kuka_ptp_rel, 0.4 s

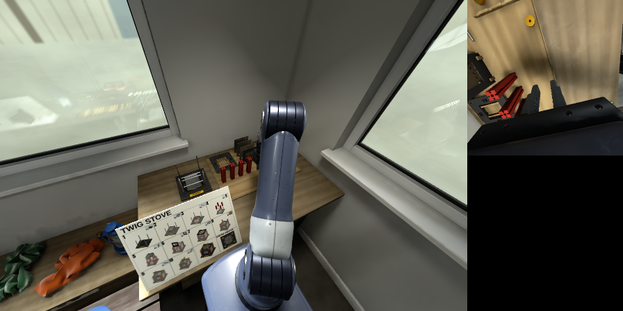R joints 33 46 82 0 52 -123, 472 -263 158, 0 0 -100, -100 0 0, 24. Torso joints 583. Base. Camera 16 117 813, 66 -31 -69, -43 -90 0

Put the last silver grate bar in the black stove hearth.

PTP_REL {A1 4.75, A2 8.85, A3 -0.52, A4 0.35, A5 -8.30, A6 -5.51}
